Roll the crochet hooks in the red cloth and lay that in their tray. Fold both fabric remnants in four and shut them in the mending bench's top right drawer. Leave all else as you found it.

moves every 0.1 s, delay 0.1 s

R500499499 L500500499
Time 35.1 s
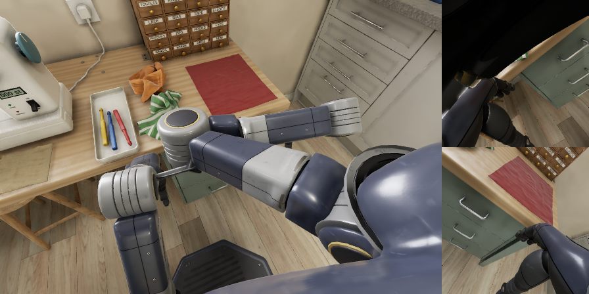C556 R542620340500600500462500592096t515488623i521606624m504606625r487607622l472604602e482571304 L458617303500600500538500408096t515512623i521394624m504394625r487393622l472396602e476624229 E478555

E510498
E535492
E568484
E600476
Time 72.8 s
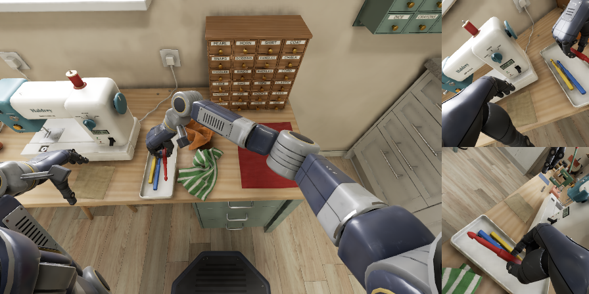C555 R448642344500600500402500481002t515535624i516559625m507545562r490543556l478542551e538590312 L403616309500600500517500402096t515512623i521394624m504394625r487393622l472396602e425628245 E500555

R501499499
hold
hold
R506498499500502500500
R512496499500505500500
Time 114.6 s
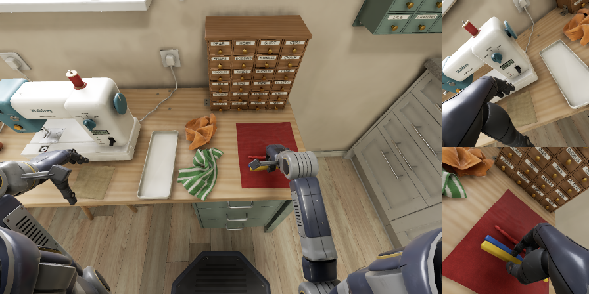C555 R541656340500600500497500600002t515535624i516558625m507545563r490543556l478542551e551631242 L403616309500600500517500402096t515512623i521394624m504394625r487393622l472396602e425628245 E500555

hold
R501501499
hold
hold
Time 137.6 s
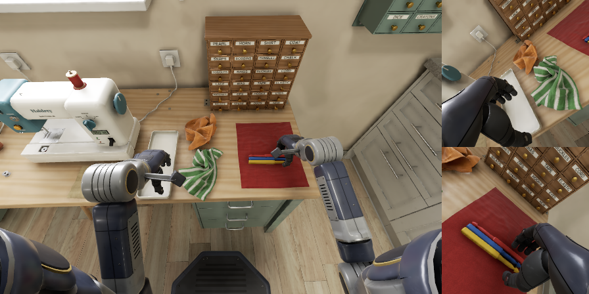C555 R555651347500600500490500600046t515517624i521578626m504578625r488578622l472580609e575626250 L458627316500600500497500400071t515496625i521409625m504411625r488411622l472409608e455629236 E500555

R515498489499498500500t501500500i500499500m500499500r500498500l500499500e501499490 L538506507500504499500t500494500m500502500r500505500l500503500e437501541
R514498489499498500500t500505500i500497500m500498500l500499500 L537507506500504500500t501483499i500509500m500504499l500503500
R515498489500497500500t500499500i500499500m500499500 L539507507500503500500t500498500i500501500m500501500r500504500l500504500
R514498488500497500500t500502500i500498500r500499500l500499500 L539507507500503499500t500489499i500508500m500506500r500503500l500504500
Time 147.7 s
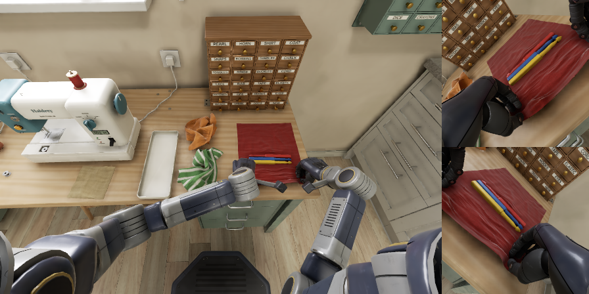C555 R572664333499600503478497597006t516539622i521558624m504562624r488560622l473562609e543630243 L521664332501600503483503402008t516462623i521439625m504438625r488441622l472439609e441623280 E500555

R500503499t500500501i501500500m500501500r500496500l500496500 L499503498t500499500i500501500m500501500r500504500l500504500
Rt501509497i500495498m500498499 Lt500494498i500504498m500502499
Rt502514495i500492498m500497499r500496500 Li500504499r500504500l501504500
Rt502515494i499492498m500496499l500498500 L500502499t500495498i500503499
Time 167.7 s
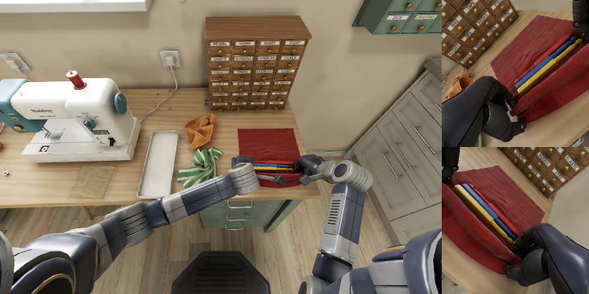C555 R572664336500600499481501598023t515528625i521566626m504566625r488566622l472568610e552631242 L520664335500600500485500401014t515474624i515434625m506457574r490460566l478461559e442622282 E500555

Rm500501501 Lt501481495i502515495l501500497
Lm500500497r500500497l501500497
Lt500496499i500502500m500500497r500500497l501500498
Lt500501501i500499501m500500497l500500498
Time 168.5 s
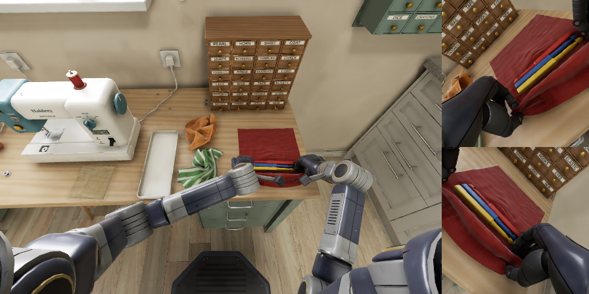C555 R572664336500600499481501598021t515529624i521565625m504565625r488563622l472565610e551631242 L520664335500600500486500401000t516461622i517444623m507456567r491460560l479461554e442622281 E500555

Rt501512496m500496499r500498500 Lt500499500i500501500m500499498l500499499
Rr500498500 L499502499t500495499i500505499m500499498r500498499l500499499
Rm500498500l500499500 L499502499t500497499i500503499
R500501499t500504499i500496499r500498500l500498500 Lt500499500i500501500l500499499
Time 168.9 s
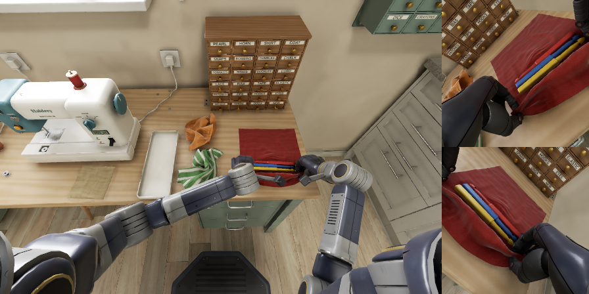C555 R572664335500600499481501598000t516544620i520557623m504560624r488558622l473561610e551631242 L520664335500600500485500401000t516461623i516445624m507455564r490458557l478459552e442622281 E500555

L499501499t500500501i500500501m500500501
Rm500499500 Lt500501501i500498501m500501502r499500501l500500501
Rm500498500r500499500l500499500 Lt500499500i500501500m500501503r499500503l501501503
Rt500505499i500495499r500499500 Lt500494498i500506498r500500501l501501502
Rl500499500 Lt501493498i501507498m500499500l501500500
Rm500498500r500499500 Lt501488496i502512496m500499498r500499498l500499498
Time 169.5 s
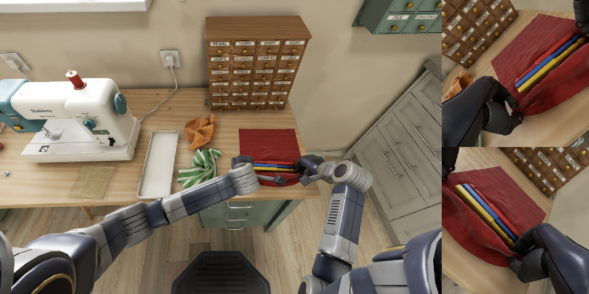C555 R572664335500600499481501598000t516544621i521557624m504558624r488556622l472558610e551631242 L520664335500600500485500401000t516461623i516445624m507456566r490458559l479459554e442622281 E500555

Rt501507498i500494499r500498500l500498500 Lt501487495i502512495
Ri500493498m500497499 Lt501486495i502513495m500500498r499499498
Rr500498500 Ll500500499
Rt500508497m500497499l500499500
Ri499493498
Lm500500499
Rr500499500l500499500
Ri500492497m501497499
Rt501509496
hold
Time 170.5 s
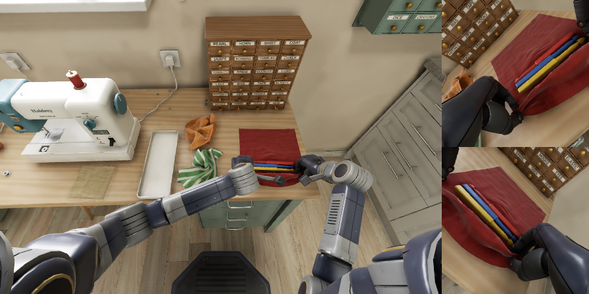C555 R572664335500600499481501598000t516543622i521556625m504556624r488553622l472555610e551631242 L520664335500600500485500401000t516460623i516445624m507455563r489457556l478458551e442622281 E500555

hold
R499501499
R500500499t500509497 L499500500
R500498499 L499498500
R500496499 L499496501
R500495500 L499494501
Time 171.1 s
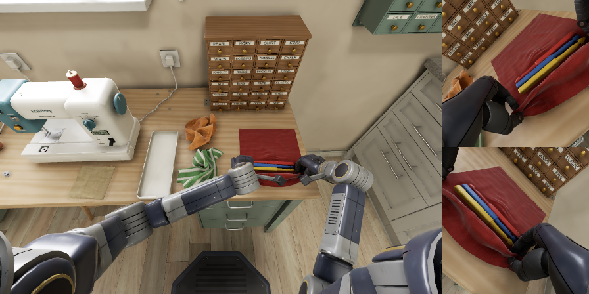C555 R572663335500600498481501598000t516543622i521557625m505556624r488553622l472555610e552631242 L520664335500600500485500401000t516460623i516445624m507455563r489457556l478458551e442622281 E500555

R500494500l500499500 L499494501
R500493500t500509496r500499500 L499494501
R500494501 L499493501
R500494501 L499493502
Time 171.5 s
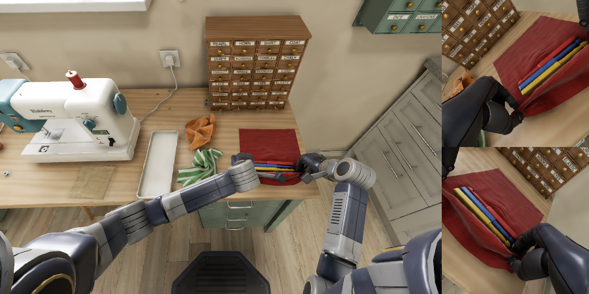C555 R572661336500600498481501598000t516544622i521557625m505556624r488552622l472554610e554631242 L520661336500600500486500401000t516460623i516445624m507455563r489457556l478458551e442622282 E500555

R500494501499500499500 L499494502
R500494502 L499495502499499500500
R500494502498500499500 L499495502498499500500
R500495502498500500500 L499495503498500500500
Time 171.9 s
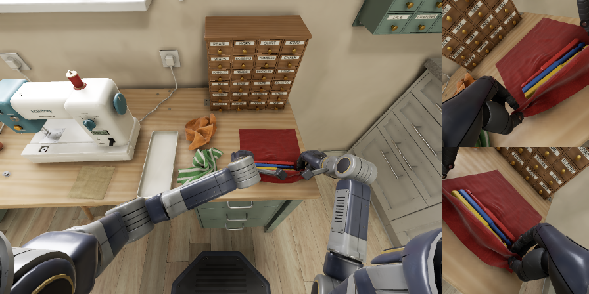C555 R572659337501600497481503598000t516544622i521557625m505556624r488552622l472554610e558630243 L520659337500600499486499401000t516460623i516445624m507455563r489457556l478458551e443621283 E500555

R500495503498500500500 L499494504498500500500
R500495503498500499500 L499494504498500501500
R500495503498500499500 L499495504498500501500
R500495503498500500500 L498495504498500500500
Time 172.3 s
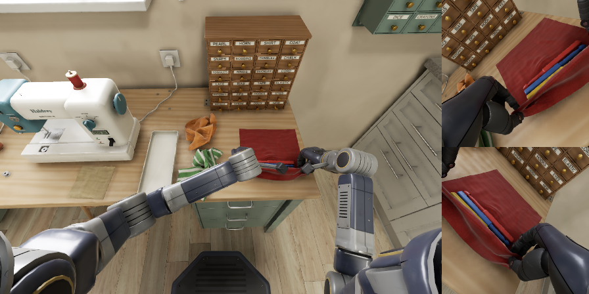C555 R572657338502600494481507598000t516544622i521557625m505556624r488552622l472554610e566629244 L520657339499600496486496401000t516460623i516445624m507455563r489457556l478458551e443620286 E500555

R500495504498500500500 L499496504498500500500
R499495504498500499500 L499496504498500500500
R500496503498500499500 L499496503498500500500
R500497502 L498497502
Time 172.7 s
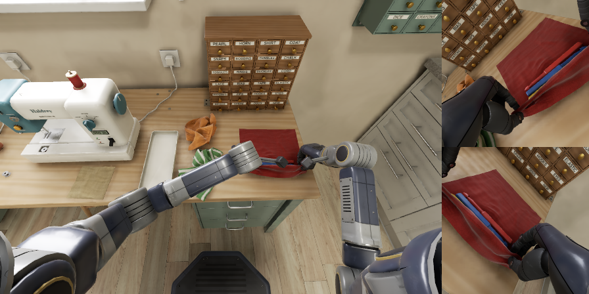C555 R572655340502599490481510598000t516544622i521557625m505556624r488552622l472554610e572627247 L519655341499600492486492401000t516460623i516445624m507455563r489457556l478458551e444618288 E500555

L499498501
R499498500
hold
hold
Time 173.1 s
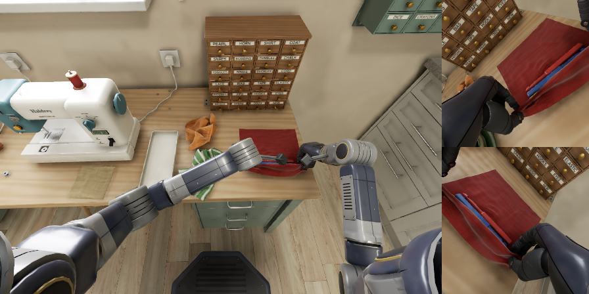C555 R572654341502599490481511598000t516544622i521557625m505556624r488552622l472554610e574627248 L520654341499600492486492401000t516460623i516445624m507455563r489457556l478458551e445617289 E500555

hold
R500499500499500500500 L498499501499500500500
R500499502 L498499502
R500498504499500499500 L499498504498500501500
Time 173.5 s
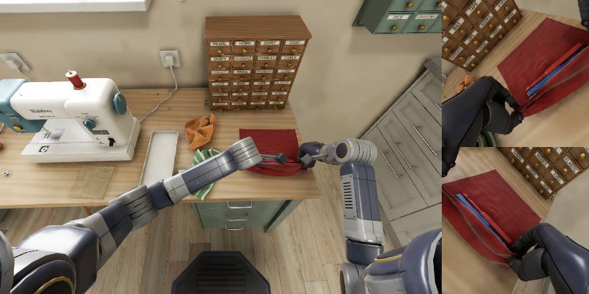C555 R573654341502599489481511598000t516544622i521557625m505556624r488552622l472554610e575627249 L519654342499600491486491401000t516460623i516445624m507455563r489457556l478458551e445617289 E500555

R500498505498500499500 L499498506498500501500
R500498506498500500500 L498497507497500500500
R501498507498500500500 L498498507497500500500
R501498508497500499500 L498498508497500500500
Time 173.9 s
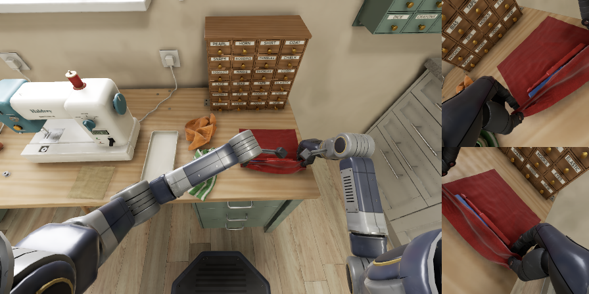C555 R572654344503599486481514597000t516544622i521557625m505556624r488552622l472554610e578625252 L519654344498599487486487402000t516460623i516445624m507455563r489457556l478458551e446615292 E500555

R500498508497500499500 L498498508497500500500
R500499508498501499500 L498498509497500501500
R501499508498501500500 L498499508497500501500
R501499508498500500500 L498499508497500500500
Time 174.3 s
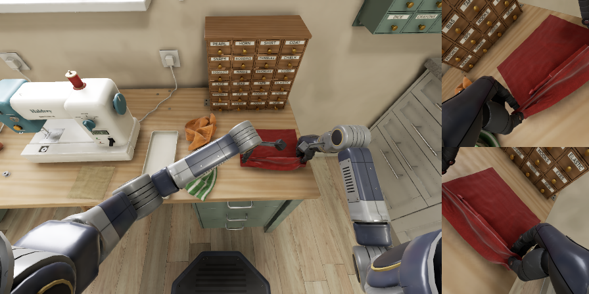C555 R573654347504598482482518597000t517544622i521557625m505556624r488552622l472554610e583622258 L519653348497598482486482403000t516460623i516445624m507455563r489457556l478458551e447613295 E500555

R501499508498500499500 L499499508497500500500
R501499507497500499500 L499500508497500501500
R500500507497500499500 L498500508497500501500
R500501508498500499500e508491513 L498501508
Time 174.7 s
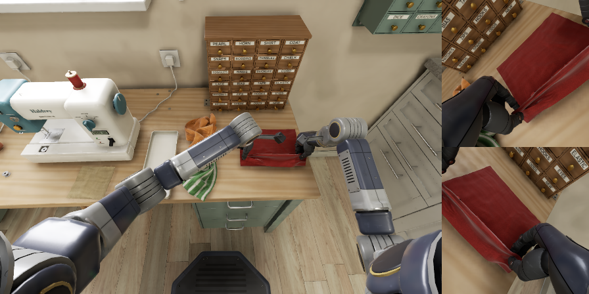C555 R573653351504597478481523596000t517544622i521557625m505556624r488552622l472554610e586619263 L519653351496597478486478403000t516460623i516446624m507455563r489457556l478458551e449610298 E500555

R501501508498500499500 L498501508498500500500
R501501507497500500500 L498502508497500500500
R501502508497501500500 L498503508497500500500
R501503508498501499500 L498503508498500500500
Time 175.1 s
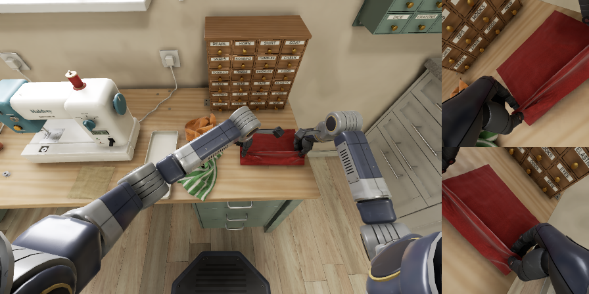C555 R573654354505596474481527595000t517544622i521557625m505556624r488552622l472554610e589616268 L519654355496596474486474405000t516461623i516446624m507455563r489457556l478458551e451608300 E500555

R500503507498500499500 L498503507498500501500
R500503507498500499500 L498503508497500501500
R501503507498500499500 L499503508497500500500
R501503507498500499500 L498504507498500500500
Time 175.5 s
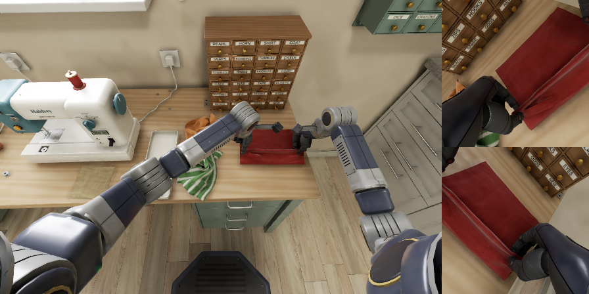C555 R573656358506595471482530594000t517544622i521557625m505556624r488552622l472554610e589614273 L519656358496595470487469406000t516461623i516446624m507455563r489457556l478458551e453605302 E500555

R501504506498500500500 L498504506
R500504506498500500500 L498504506499500500500
R501505505 L498504506498500501500
R501504505499500499500 L498504506
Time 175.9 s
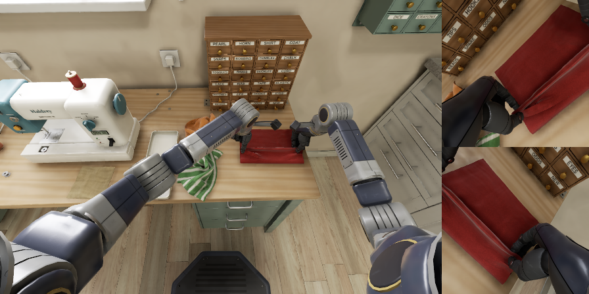C555 R573658361506594468482533593000t517544622i521557625m505556624r488552622l472554610e589611277 L519658361495594467487467407000t516461624i516446624m507455563r489457556l478458551e456603303 E500555

R501504504499500499500 L498504504
R500503503 L498504503499500500500
R500502501 L498503502
hold
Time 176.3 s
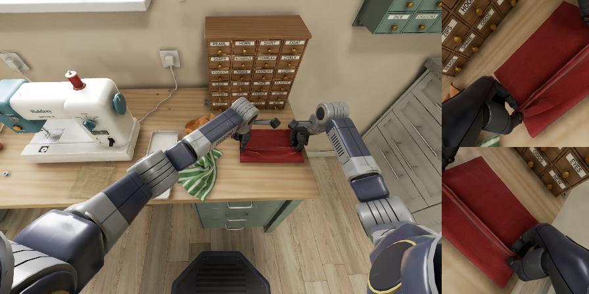C555 R573660363506594466482534592000t517544622i521557625m505555624r488552622l472554610e588610280 L519660363495594465487465407000t516461624i516446624m507455563r489457556l478458551e458601304 E500555

hold
hold
R501500499499500500500
R501501499 L498501500
R500502499 L498502500
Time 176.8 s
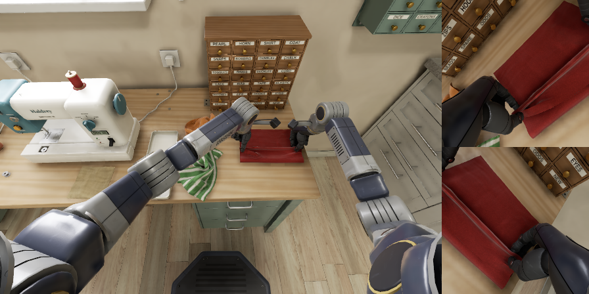C555 R573660363506594466482535592000t517544622i521557625m505555624r488552622l472554610e588610280 L519660364495594466487465407000t516461624i516446624m507455563r489457556l478458551e458601304 E500555

R500502499 L498502500
R500503500 L498503500
R500503500 L498504500
R500503500 L498503501
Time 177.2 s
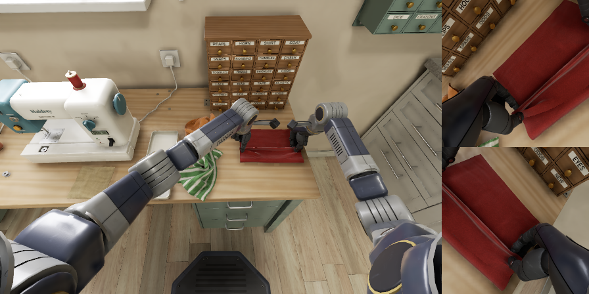C555 R573661363506594466482535592000t517544622i521557625m505555624r488552622l472554610e588610281 L519661364495594466487465407000t516461624i516446624m507455563r489457556l478458551e459601304 E500555

R500502500 L499503500
R500502499 L499502500
hold
hold
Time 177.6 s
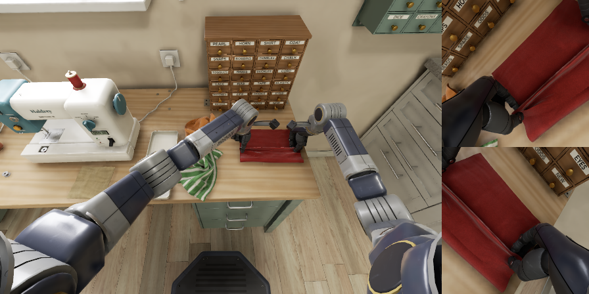C555 R573662364506594466482535592000t517544622i521557625m505555624r488552622l472554610e588610281 L519663365495594466487465407000t516461624i516446624m507455563r489457556l478458551e459601304 E500555

R500500499 L498500499
hold
hold
hold
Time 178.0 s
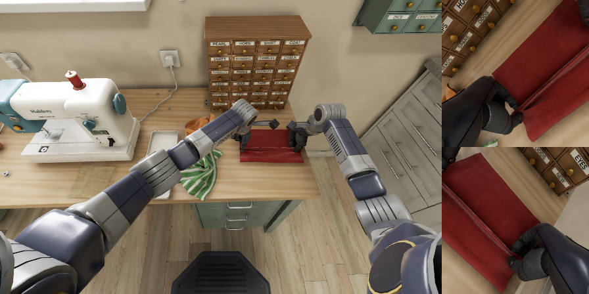C555 R573663364506594466482535592000t517544622i521557625m505555624r488552622l472554610e588610281 L519663365495594466487465407000t516461624i516446624m507455563r489457556l478458551e459601304 E500555

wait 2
R500499499t499503499i499495498m499500500r500503500l500503500 Lt500492497i501507497m500500502r500500502l500501501
R500499500t499493502i500502500m500505501r500508500l499508500 L499499500t500502500i500497500m500501504r501502506l501502505
R500499500t498488502i500505500m500506501r500510500l500509500 Lt499507501i499493501m499501509r501502508l500501505
R500499500t499481503i500512501m500512501r500514500l500512500 L499499500t499515501i498485501m499501506l501501504
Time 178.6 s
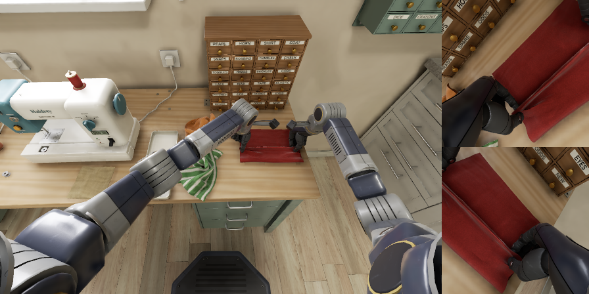C555 R573662364506594466482535592002t516541623i521557625m504558625r488557622l472559610e588610282 L519662365495594466487465407000t516461623i516444624m507456566r490459560l478460554e460600304 E500555

R499498500t499486502r500509500l501509500 L499499500i499488501r500501504l500500502
Rt500493500i500506500r500506500l501507500 Lt500508500i499493500m500500502l500500502
Rt500498500i500502500 Lt500502500m500500502l500500502
R499500499 Lm500500502
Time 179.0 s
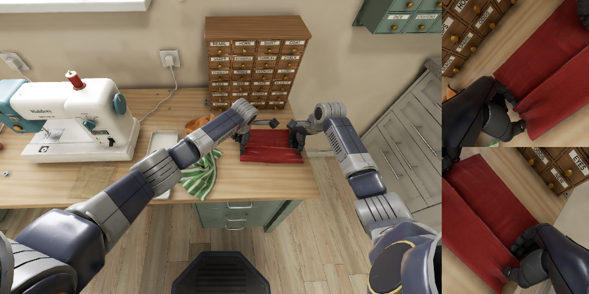C555 R573662365506594466482535592028t515526624i521568625m504568625r488568622l473570610e588610282 L519662365495594466487465407015t515475624i515433625m506457572r490460566l478460558e460600305 E500555

Lm500500502
Li500498501m500500502l501500501
hold
Li499497501
Li499497501
R499499499i500501500r500501500 Li499496501
R499497499501500500500 L499498499501500500500
R499494500502500500500t500499500i500503500m500501500r500502500l500502500 L499495499t500501500i499494501
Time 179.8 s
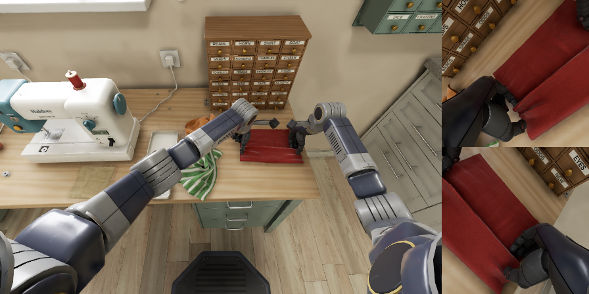C555 R573662365506594466482535592029t515525625i521568625m504569625r488569622l473571610e588610282 L519662366495594466487465407016t515475624i515432626m506457574r490460566l479460559e460600305 E500555

R499490501503501500500i500502500 L499491500502500499500i500496500
R499487502503501500500t500497500i500502500m500502500r500502500l500503500 L499487501504500499500t500503500e493499503
R498486503504501501500t500498500m500502500 L499486502505500499500i500501499
R498486505505501501500t500497500i500502500m500503500r500503500l500503500 L499486504505500499500t500503500i500499499
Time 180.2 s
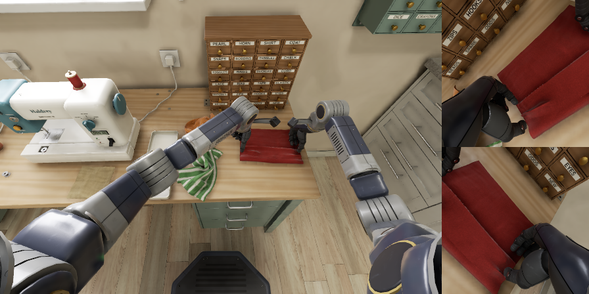C555 R573658366506595470483531594032t515523625i521571625m504570625r488571622l473573610e588610281 L519658366495595470487470406020t515477624i515427626m506457574r490460566l479460559e458600305 E500555

R499488506506501501500i500502500 L500488505505500499500
R500489507506501501500t500497500i500503500m500503500r500503500l500503499 L500490506506499499500t500504500i500497500
R500491508507501501500t500497500i500503500m500503500r500503500 L500491508507500499500
R500492511508501501500t500497500i500503500m500503500l500503500 L500492510508500498500t500504500i500496500
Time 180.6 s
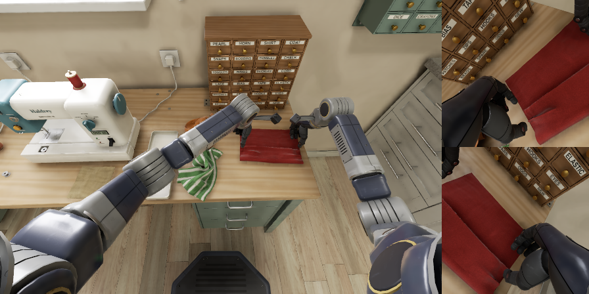C555 R573653369504598478484522596038t515521625i521574625m504573625r488574622l473576609e589610280 L519654369497598478487478403024t515480624i515426625m506457574r490460566l479460559e456601305 E500555

R500493512508500501500t500496500i500503500m500504500r500503500l500504500e502499499 L501493512508500498500t500503500
R500494513508500501500i500503500 L501495513508500499500t500503500i500497500
R501496512508501501500t500496500i500504500m500504500r500504500l500503500 L501496513508500499500t500504500i500497500
R500498511507501501500 L501497512508500499500t501504500i500497500
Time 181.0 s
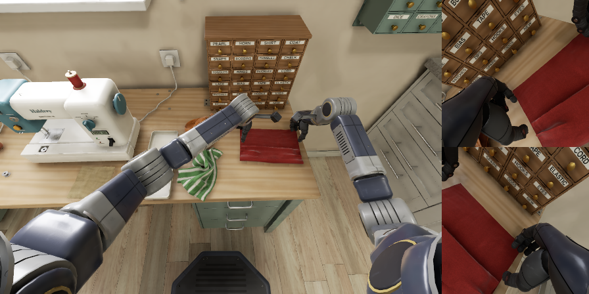C555 R573651376502599490484510598046t515517625i521577625m504578625r487578622l473580609e589610280 L520651376499599490486490401029t514484624i515422625m506457574r490460566l479460559e455601305 E500555

R500502510505501501500t500497500i500503500m500503500r500503500l500503500 L501501511506500499500
R500505510503501500500t500497500i500503500m500503500r500503500l500503500 L502505510504500499500t500503500i500497500
R501508509502501500500i500502500m500502500 L502508508503500499500t500502500i500498500
R501508507502501500500t500498500 L501509506
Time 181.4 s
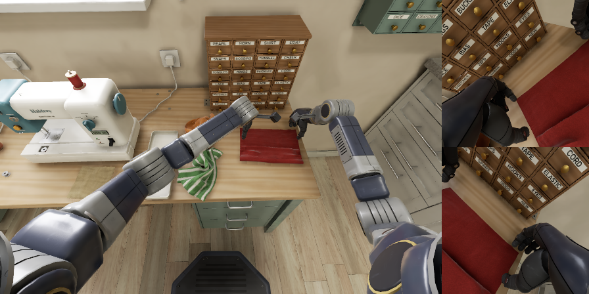C555 R574652381501600496486504599054t514513625i521581625m504582625r487582622l472584609e588611280 L521652381500600498486498401035t515488624i515419625m506457574r490460566l479460559e456600306 E500555

R500507504 L501507504502500500500
R499505502501500500500 L500504503
R499502501 L500502501
hold
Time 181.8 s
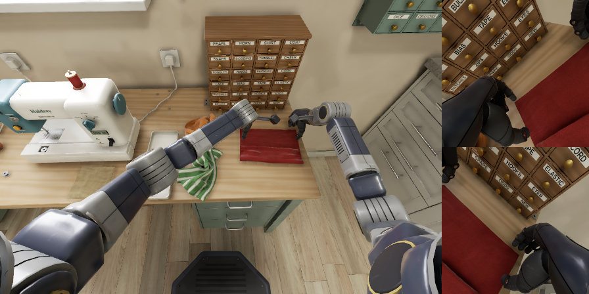C555 R574655383500600498486502599055t514512625i521582625m504582625r487582622l472585609e587611281 L522656383500600500486500401036t515488624i515418625m506457574r490460566l479460559e457600305 E500555

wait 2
R499500499500501500500 L499500499
R499501499t501502500i500499500m500499500r500499500l500499500 L499502500t500498500i500501500
R499503499501502500500t501501500 L499503501t500499500
R500504500501502500500r500498500l500497500 L499504501
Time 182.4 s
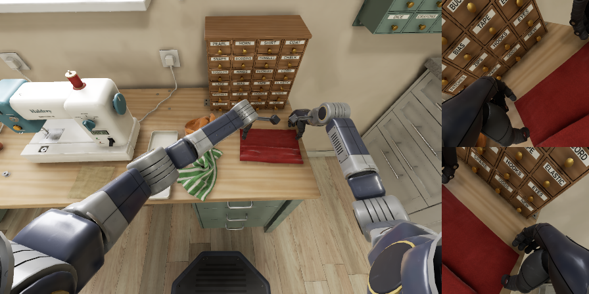C555 R574656383500600498487502599055t515512625i521582625m504582625r487582622l472584609e587611281 L522656383500600500486500401036t515488624i515418625m506457574r490460566l479460559e458600305 E500555

R500505500500503500500t500505500i500497500m500498500l500498500 L499505502t500495500i500505500m500500499
R500506500500503500500t500503500m500497500r500497500l500497500 L499506502t500497500i500503500m500499500
R500507500500503500500t500505500m500498500 L499506502t500495500i500505500m500500499
R500506500500503500500t500501500i500498500m500497500r500497500l500498500 L499507502t500499500i500501500m500500501
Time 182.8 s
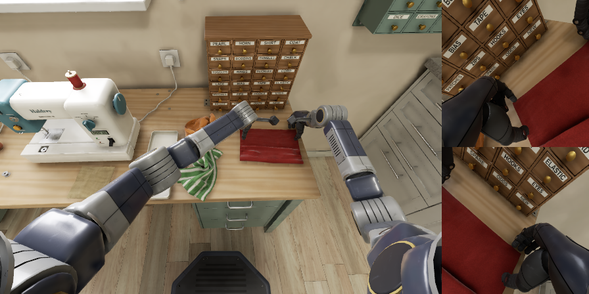C555 R574659384500600499491501600049t515516625i521579625m504580625r487580622l472581609e586612281 L522659385500600500486500401030t515484624i515422625m506456574r490460566l479460559e460599305 E500555

R500505500500503500500t500505499i500497500 L499506502t500496500i500505500m500501500
R500505499500503500500t500500499i500498500l500499500 L499505501t500500499i500501500
R500504499t500499500 L499503501t500501500i500499500
R500502499501501499500 L499502500t500501500i500498500m500499500
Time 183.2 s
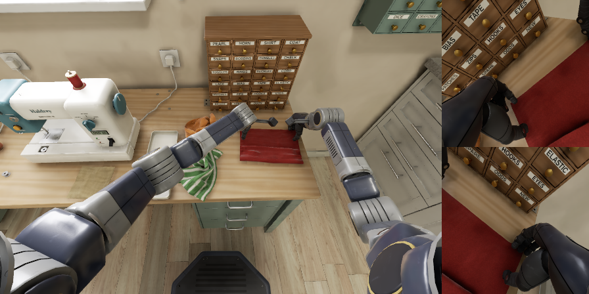C555 R575662384500600498496502600042t515519624i521576625m504577625r488577622l472580609e584612281 L522662386500600500486500401025t515481624i515426625m506457574r490460566l479460559e461598305 E500555

hold
R499499499500500500500
hold
hold
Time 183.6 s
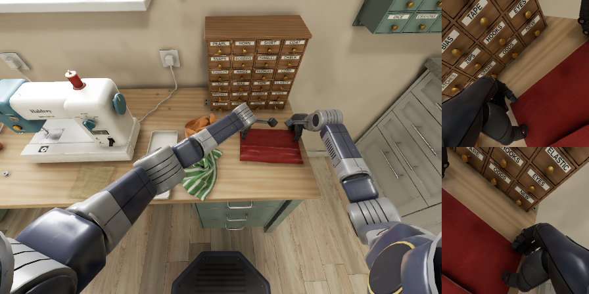C555 R575663384500600499497501600045t515517624i521576625m504577625r488577622l472579609e584613281 L522663386500600500486500401028t515483624i515424625m506456574r490460566l479460559e462598305 E500555

R499500499 L499500499
R499501499 L499501499
R499502499
R499502499 L499501499
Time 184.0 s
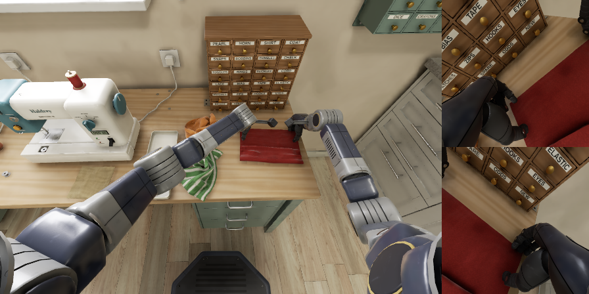C555 R575663384500600499497501600045t515517624i521576625m504577625r488577622l472579609e584613281 L522663386500600500486500401028t515483624i515424625m506456574r490460566l479460559e462598305 E500555

R499502499 L499502499
R499503498 L499502499
R499503498 L499502499
R499504498 L499504499
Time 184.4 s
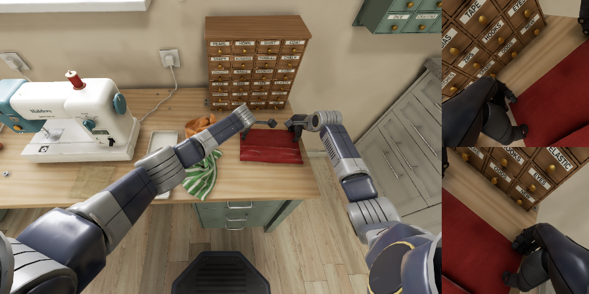C555 R575664384500600499496501600044t515517624i521576625m504576625r488577622l472579609e584613281 L522664387500600500486500401028t515483624i515424625m506456574r490460566l479460559e463598305 E500555

hold
Ri500501500
hold
hold
Rt500501500
hold
hold
Li500499501
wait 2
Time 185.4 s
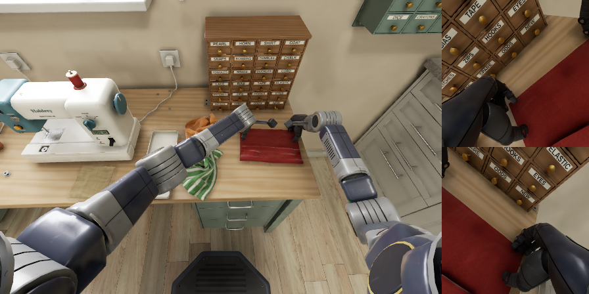C555 R575664385500600500496500600044t515517625i521576625m504576625r488577622l472579609e584613281 L522664387500600500486500401028t515483624i515424625m506456574r490460566l479460559e464598306 E500555

Rm501500501 L498504498500500500500
hold
Li501498500
Rt500504499i500499500m500499500r500494500l500494500 Lt500497501i500501500
Rt500510499i500495500m500498500 Lt500497500
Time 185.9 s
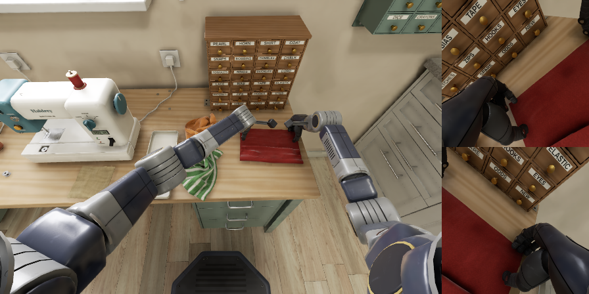C555 R575664385500600500497500600044t515517625i521576625m504576625r488577622l472579609e584613281 L522664387501600501486501401028t515483624i515425626m506456574r490460566l479460559e463598306 E500555

Rt501516497i500492499m500496499 Lt500496499i500505499
Rt501515497i500491499m500495499r500497500l500497500 L498503498t501491498i501510498m500500498r500499498l500500498
R499504498t501511498i500492499m500495500r500496500l500496500 Lt501487498i502515497m500500497r500500497
Rt499489502i500502501m499500501r500502500l500502500 L498503498t501485497i502516496m500500497l500500497
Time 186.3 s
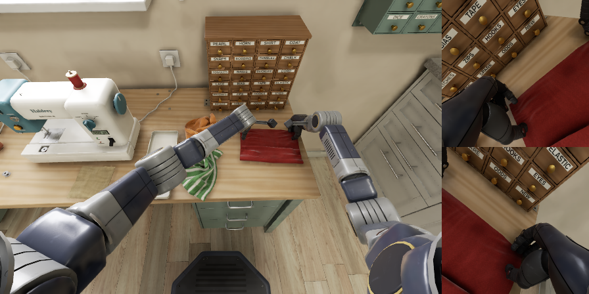C555 R575664385500600500497500600025t516532622i521570625m504572624r488571622l472573609e584613281 L522664387500600500486500401022t515479624i515428625m506456573r490460566l479460559e463598306 E500555

Rt499488503i500502501m500500501r500502500l500502500 Lt501487497i501512497m500500497r500500497
Ri500504501m500501501 L499502499t500492499i500506499m500500497r500500497l501500498
Rm500500501 L499502499t500499501i500499502m500500497r500500497l501499498
Rt500496501 L499502499t499503502i499497502m500500497r500500497l500499498
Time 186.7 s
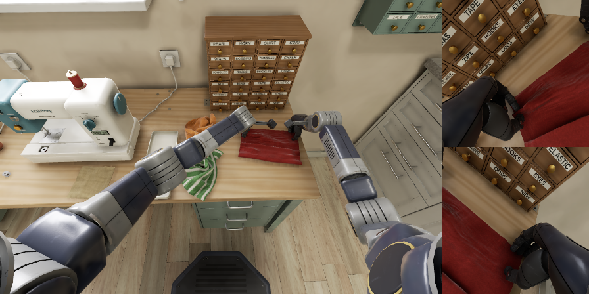C555 R575664385500600500496500600029t515526624i521569625m504570625r487572622l472574609e584613281 L522665387500600500486500401000t516465621i517444621m506456569r490460562l479460556e463598306 E500555

Ri501504501m500501501 L499503499i499497502m500500497l500500498
Rt500495501 Lr499499498l500499498
Rt500501500i500501500m500500501r500494500l501494500 Lt500504502i499497502r499499500l500500499
Rt500506499i500497500m500499500 Lt500506502i499493502m500500502r500500503l500500502
